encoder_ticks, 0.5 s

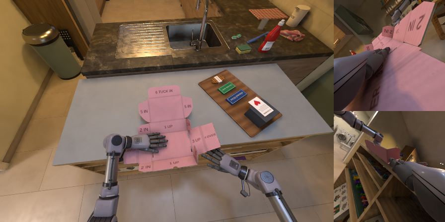R joints -18 37 104 109 -49 -83, 375 -241 788, 31 51 -80, 45 67 60, 27, tips 55 104 74, 30 143 97, 5 149 106, -20 145 98, -44 123 85. L joints 8 0 96 58 -90 -76, 457 91 791, 10 -36 -93, -11 92 -37, 31, tips 55 -104 75, 30 -145 95, 5 -155 100, -20 -145 97, -44 -119 89. Torso joints 451. Base. Head 0 58. Camera 230 0 1550, 53 0 -85, 0 -100 0
1838,2464,3235,3289,1491,1100,27,55,104,74,30,143,97,5,149,106,-20,145,98,-44,123,85,2143,2053,3141,2704,1029,1183,31,55,-104,75,30,-145,95,5,-155,100,-20,-145,97,-44,-119,89,451,0,0,2048,2048,2708

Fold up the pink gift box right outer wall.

1928,2462,3329,3100,1274,1395,30,55,104,74,30,143,97,5,154,101,-20,145,97,-44,124,84,2142,2041,3133,2656,1011,1181,16,56,-103,75,30,-137,104,5,-148,108,-19,-142,101,-42,-114,94,450,0,0,2048,2048,2708
